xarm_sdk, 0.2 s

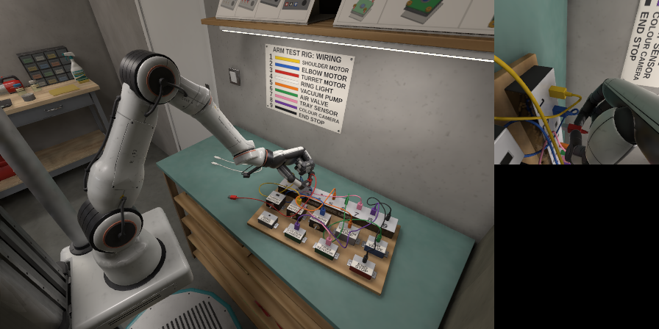R 707 -36 95, 34 -76 -55, 92 38 4, 0, tips 25 52 154, 26 80 157, 9 64 89, -14 61 79, -31 59 72. Base. Camera 162 -526 731, 39 70 -60, 85 -53 -7
arm.set_servo_cartesian([706.6, -35.7, 95.2, 175.5, 56.7, 108.7])
arm.set_gripper_position(0)
arm.move_thumb(24.7, 52.4, 154.2)
arm.move_index(25.8, 80.0, 156.5)
arm.move_middle(9.2, 64.2, 89.1)
arm.move_ring(-14.3, 61.1, 79.2)
arm.move_little(-31.2, 59.4, 71.9)
base.move(0.0, 0.0, 0.0)

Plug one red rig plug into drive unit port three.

arm.set_servo_cartesian([705.0, -34.9, 91.3, 176.5, 56.8, 109.9])
arm.set_gripper_position(1)
arm.move_thumb(27.5, 71.9, 143.5)
arm.move_index(30.2, 60.6, 144.8)
arm.move_middle(9.2, 64.2, 89.0)
arm.move_ring(-14.5, 61.5, 78.9)
arm.move_little(-30.6, 59.4, 72.0)
base.move(0.1, -0.1, 0.0)
